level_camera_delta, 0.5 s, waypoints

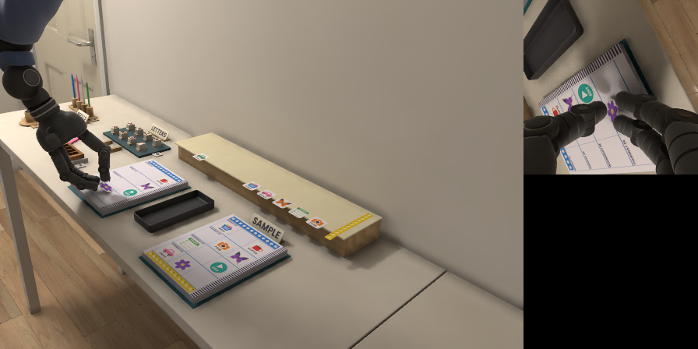R -363 523 997, 49 87 6, -86 49 -12, 7, tips 0 -16 177, 15 14 178, -15 14 178. Camera 530, 2 44 90, 100 -5 0

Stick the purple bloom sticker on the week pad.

R485513501499500502501i500500500m500501500
